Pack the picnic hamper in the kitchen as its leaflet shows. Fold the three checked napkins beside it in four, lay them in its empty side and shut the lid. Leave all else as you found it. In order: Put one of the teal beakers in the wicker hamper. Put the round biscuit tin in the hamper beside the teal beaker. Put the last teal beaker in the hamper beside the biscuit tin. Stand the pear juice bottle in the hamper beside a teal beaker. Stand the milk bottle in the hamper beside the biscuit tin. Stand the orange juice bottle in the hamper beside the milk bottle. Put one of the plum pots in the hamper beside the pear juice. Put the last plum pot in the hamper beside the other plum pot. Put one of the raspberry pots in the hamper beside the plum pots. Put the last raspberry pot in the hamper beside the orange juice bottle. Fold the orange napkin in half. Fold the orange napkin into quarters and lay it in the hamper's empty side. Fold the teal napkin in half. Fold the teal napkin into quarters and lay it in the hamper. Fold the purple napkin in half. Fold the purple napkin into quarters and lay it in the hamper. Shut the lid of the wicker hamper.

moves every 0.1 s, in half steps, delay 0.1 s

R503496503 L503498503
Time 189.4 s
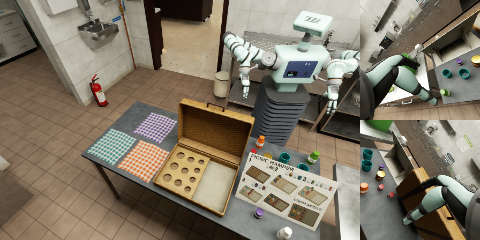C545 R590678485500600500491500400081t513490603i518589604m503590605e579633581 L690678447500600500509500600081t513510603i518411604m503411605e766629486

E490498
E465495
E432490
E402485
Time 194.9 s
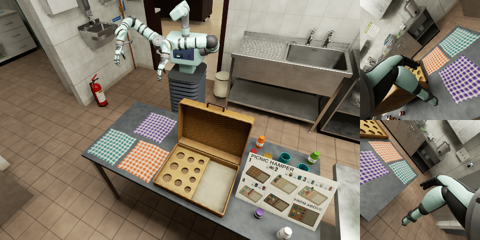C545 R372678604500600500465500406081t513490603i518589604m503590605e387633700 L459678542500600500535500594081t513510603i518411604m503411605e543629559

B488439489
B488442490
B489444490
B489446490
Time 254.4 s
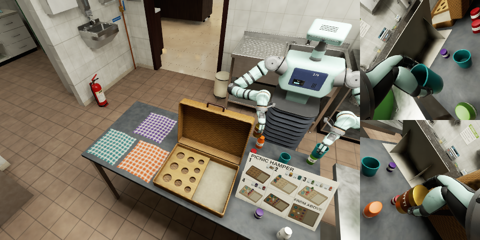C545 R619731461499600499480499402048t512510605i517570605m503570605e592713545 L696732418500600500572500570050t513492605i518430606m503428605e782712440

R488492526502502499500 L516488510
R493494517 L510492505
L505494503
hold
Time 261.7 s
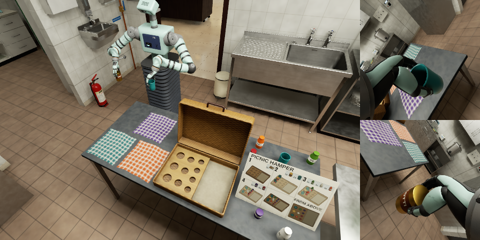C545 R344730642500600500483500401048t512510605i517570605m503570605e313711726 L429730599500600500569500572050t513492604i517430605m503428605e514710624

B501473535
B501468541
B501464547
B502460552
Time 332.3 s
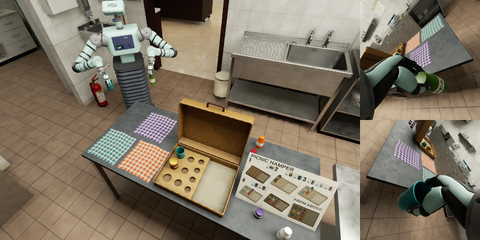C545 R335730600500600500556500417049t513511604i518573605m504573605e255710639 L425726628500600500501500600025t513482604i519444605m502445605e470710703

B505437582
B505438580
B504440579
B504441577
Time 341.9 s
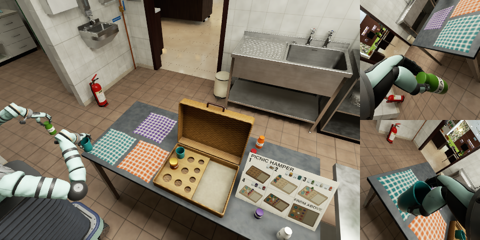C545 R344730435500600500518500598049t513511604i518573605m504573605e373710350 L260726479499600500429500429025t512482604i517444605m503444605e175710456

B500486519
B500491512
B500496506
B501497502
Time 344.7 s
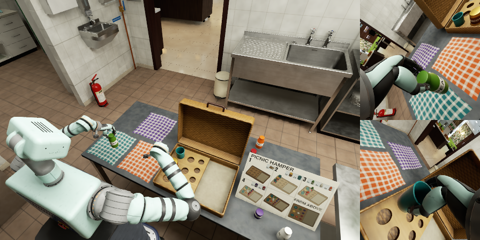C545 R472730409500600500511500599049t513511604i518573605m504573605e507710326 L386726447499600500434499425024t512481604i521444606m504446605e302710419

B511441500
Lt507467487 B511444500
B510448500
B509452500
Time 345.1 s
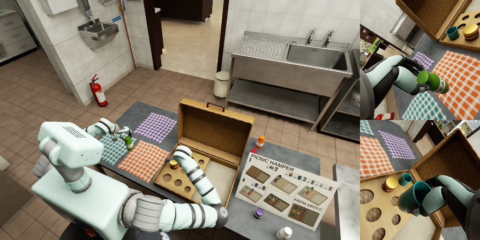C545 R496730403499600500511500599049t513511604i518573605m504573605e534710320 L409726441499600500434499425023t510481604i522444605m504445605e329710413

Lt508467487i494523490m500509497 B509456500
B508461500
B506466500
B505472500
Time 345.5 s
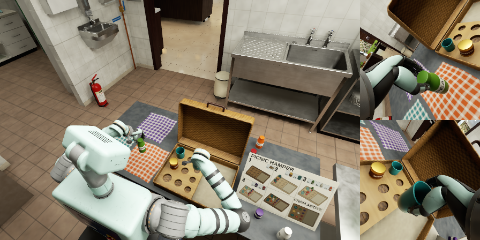C545 R519730398499600500511500599049t513511604i518573605m504573605e553710316 L432726436499600500434499425024t514481604i517443605m503446605e348710408

Li501523491m501507497 B505478500
B504483500
Lt499467486 B502488500
hold
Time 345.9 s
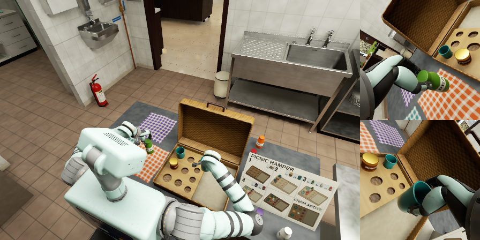C545 R529730396500600500511500599049t513511604i518573605m504573605e564710314 L443726434499600500434499425023t519481604i513443605m503448605e359710406

Rt503531491 Lt496467486
hold
Lt495468487i504524491
hold
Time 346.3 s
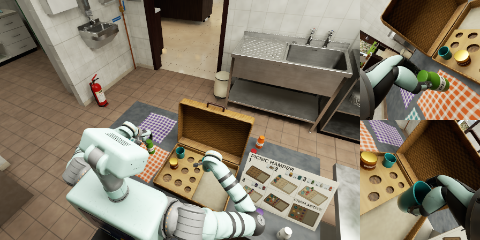C545 R530730396500600500511500599049t513511604i518573605m504573605e565710313 L443726434499600500434500425023t518480604i513442605m503447605e360710406

Lt495468487
hold
hold
hold
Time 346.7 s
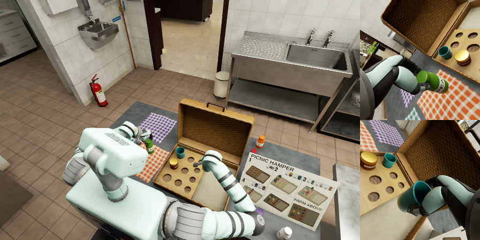C545 R530730396500600500511500599049t513511604i518573605m504573605e565710313 L444726434499600500434499425024t512480604i515442605m503445605e360710406

R483500500
R470506502500498500500
R456510504500496500500
R443516503501496502500 Lt505469488m501511496
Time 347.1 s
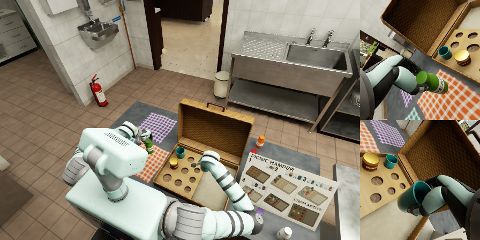C545 R527731396500600500511500599049t514511604i518573605m504573605e564711315 L443726434499600500434500425024t509480604i516442605m503444605e360710406

R439516504501496502500
R439514504501496502500
R439516504500496500500
R439516504500494500500
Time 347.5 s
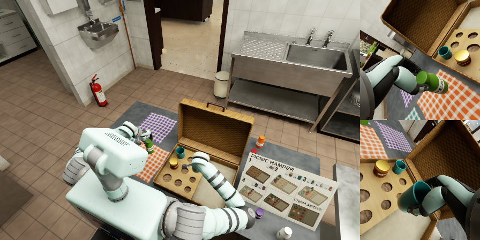C545 R514735398499600500508500600049t514511604i518573605m504573605e559716321 L443726434499600500434500425024t509480604i516442605m503444605e360710406

R439516504501494502500 Lt506468487
R439516504501496502500
R439516504501496502500
R439516504501496502500
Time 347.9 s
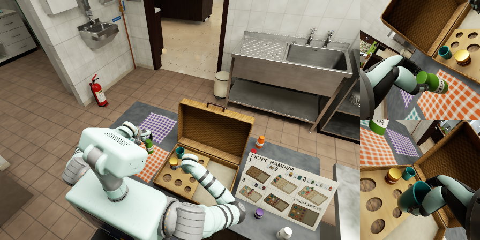C545 R501739399499600500504500600049t514511604i518573605m504573605e551721328 L443726434499600500434500425024t510480604i516442605m503445605e360710406

R439516504500496500500
R439516504500496500500
R442516504501494502500
R442516504
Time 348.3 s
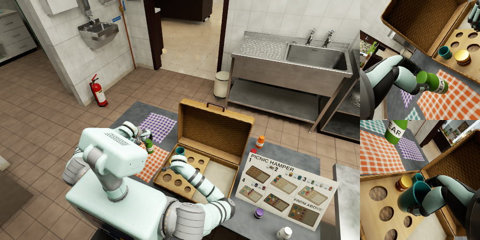C545 R488743400499600500502500600049t514511604i518573605m504573605e542726334 L443726434499600500434500425024t510480604i516442605m503445605e360710406

R441516503501496502500
R443518503501496502500
R455526502501496502500
R468536500
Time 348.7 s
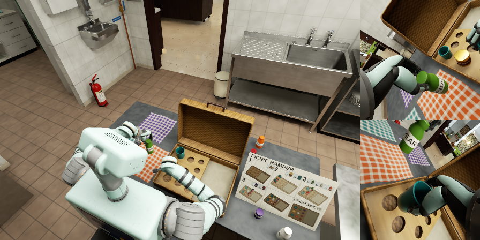C545 R474748402498600500498500600049t514511604i518573605m504573605e533729338 L443726434499600500434500425024t510480604i516442605m503445605e360710406

R484546499
R496552498
R502548496
R502542496 Lt506468487
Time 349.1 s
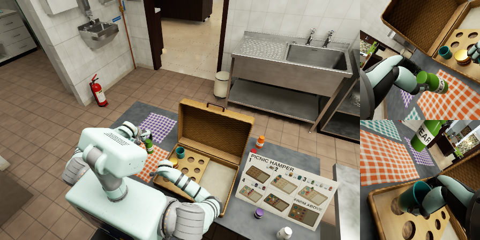C545 R469759403498600500497500600049t514511604i518573605m504573605e530731337 L443726434499600500434500425024t510480604i516442605m503445605e360710406

R500530497
R500516497
R500506497
hold
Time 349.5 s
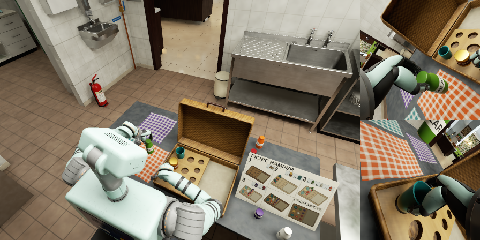C545 R469766403498600500497500600049t514511604i518573605m504573605e531732335 L443726434499600500434500425024t512481604i516442605m503445605e360710406

hold
hold
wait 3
R503496498t501531491
hold
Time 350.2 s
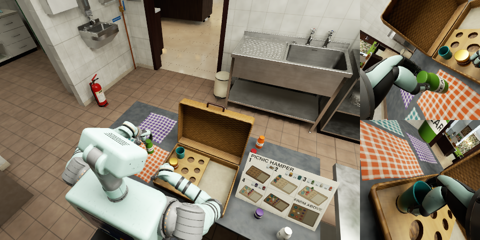C545 R469767402498600500497500600049t514511604i518573605m504573605e531732334 L443726434499600500434500425024t512481604i515442605m503445605e360710406

Lt503468487m501509497
hold
R500498497
R499500498
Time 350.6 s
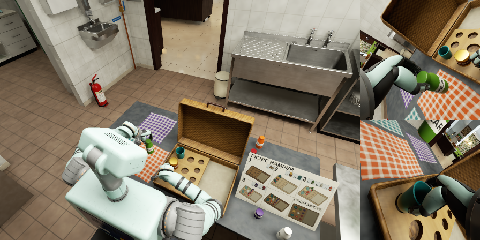C545 R470767402498600500497500600049t512511604i518573605m504573605e531732334 L443726434499600500434500425024t512481604i515442605m503445605e360710406

R498502497
R499504498
R500508497
R500510497
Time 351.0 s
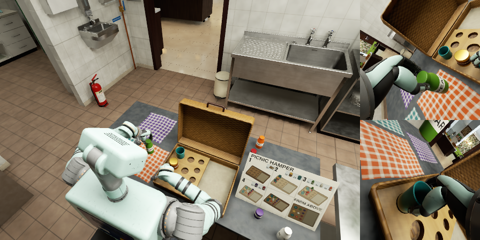C545 R469768403498600500497499600049t512511604i518573605m504573605e531732334 L443726434499600500434500425024t512481604i516442605m503445605e360710406

R500510497
R500508497
R500508497
R500508497
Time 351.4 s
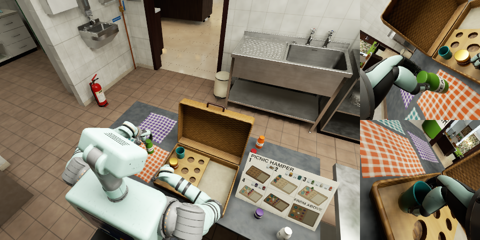C545 R469771403498600500497500600049t512511604i518573605m504573605e531733334 L443726434499600500434500425024t512481604i515442605m503445605e360710406

R500506497
R500502497e503496505
R502500499
Lt502468487
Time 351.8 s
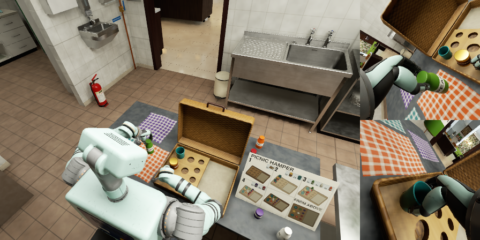C545 R469772403498600500497499600049t512511604i518573605m504573605e531732334 L443726434499600500434500425024t512481604i516442605m503445605e360710406

R500498497
Rt504531491i499477497m500488498
hold
Rt502524495i500483499m500491499
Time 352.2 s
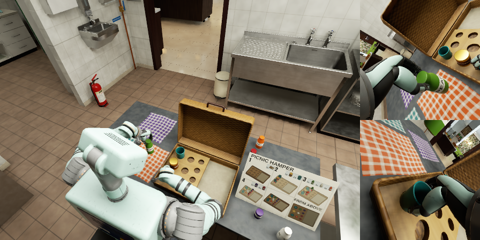C545 R469773403498600500497500600049t513511604i518572605m503573605e531732334 L443726434499600500434500425024t511481604i516442605m503445605e360710406

Rt500509499i500494500m500497500
Rt499500500i500501500m500501500
Rt499499500i500501500m500502500
Rt499499500i500502500m500502500
Rt500498500i500502500m500502500
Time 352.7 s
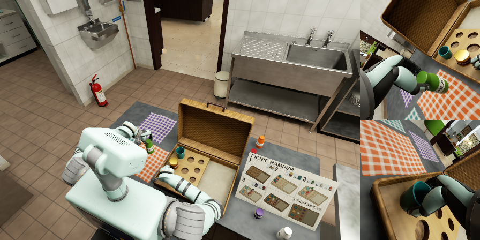C545 R469773403498600500497500600053t513509604i518574605m503575605e531732334 L443726434499600500434500425024t511481604i516442605m503445605e360710406

Rt500494500i500505500m500505500
Rt500487500i500510500m500510500
Rt500490500i500508500m500508500
Ri500503500m500504500
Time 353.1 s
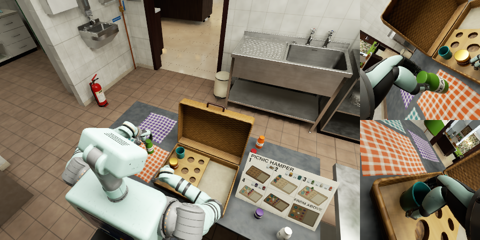C545 R469773403498600500497500600069t512500605i518583606m503582606e531732334 L443726434499600500434500425024t511481604i516442605m503445605e360710406

Rt500499500i500497500m500499500
Rm500497500
hold
Rt500501500
hold
R500494497
R500476497
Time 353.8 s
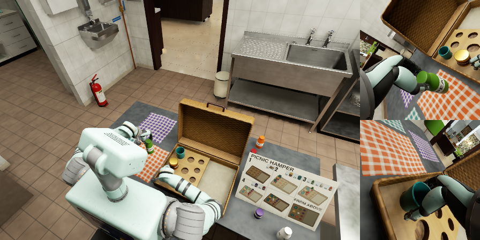C545 R469773403498600500497500600071t512498605i518581605m503581606e531732334 L443726434499600500434500425024t511481604i516442605m503445605e360710406

R500456497
R500434497
R500418497e499490520
R507416495
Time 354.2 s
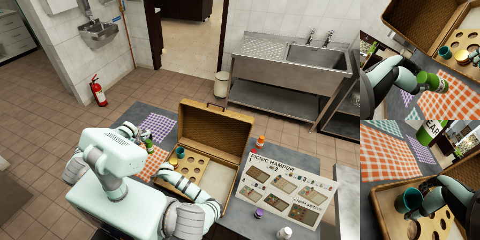C545 R469762402497600500497499600070t512498605i518581605m503581606e531732335 L443726434499600500434500425024t511481604i516442605m503445605e360710406

R514424492500502500500
R535448480500506500500
R557472467499510498500
R573488458499512498500
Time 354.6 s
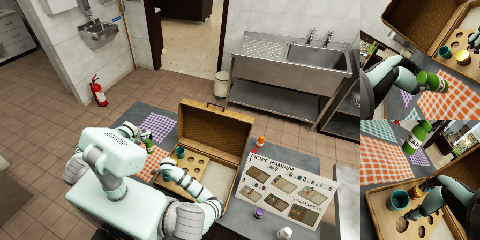C545 R475748400497600501500499600070t512498605i518581605m503581606e532731336 L443726434500600500434500425024t511481604i516442605m503445605e360710406

R579496456500512500500e556494441
R581500455500512500500e559486438
R581500455499512498500 L503496498
R579498456499514498500 L514498500
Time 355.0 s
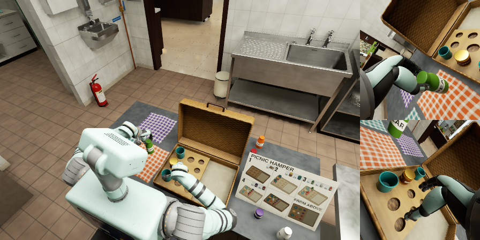C545 R492747390497600501509499600070t512498605i518581605m503581606e544730323 L443726434499600500434500425024t511481604i516442605m503445605e360710406

R579498456499514498500 L529500499
R579498456499512498500 L544502500
R579498456499512498500 L556502499502502499500
R579498456499514498500 L560504499
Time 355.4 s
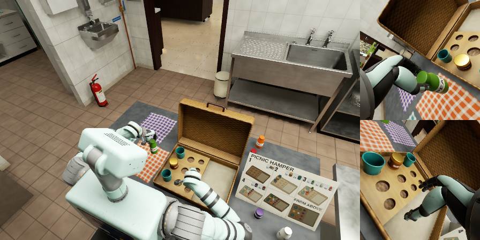C545 R510747381498600501518500598070t512498605i518581605m503581606e555724307 L451727434499600500434499425024t511481604i516442605m503445605e366711408

R578498457499514498500e541446427 L560504499499502498500
R578498457500512500500 L560504502
R578498457502512499500 L558504503
R576498456500514497500 L557504501503502498500
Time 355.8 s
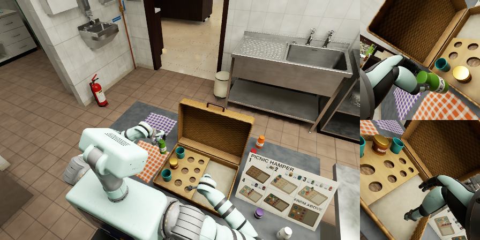C545 R528747371498600501528500596070t512498605i518581605m503581606e564712290 L465729435500600499433499426024t511481604i516442605m503445605e379713411

R576498456499514498500 L559502500502502496500
R575498457500512500500 L560502502
R578496457500512500500 L558504503
R578496457499514498500 L558504503500502497500
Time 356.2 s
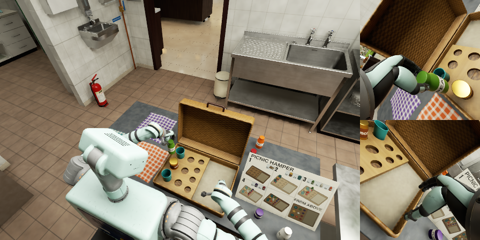C545 R545747362498600501537500593070t512498605i518581605m503581606e568696274 L479730436501600500432500426024t511481604i516442605m503445605e391713413

R575498457499514498500 L559504500
R575498457499512498500 L557504501
R575496457500512497500 L557504504
R575496457500514497500 L558504503500502497500
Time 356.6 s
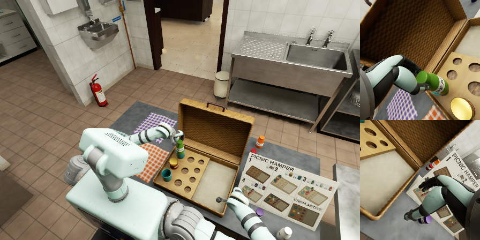C545 R563747353499600501546500589070t512498605i518581605m503581606e568678264 L493732436501600500432500427024t511480604i516442605m503445605e404712413

R575496457499514498500 L557504501
R576496456499512498500 L550510501
R576498456499512498500 L540518501
R575496457499514498500 L524532500502500496500
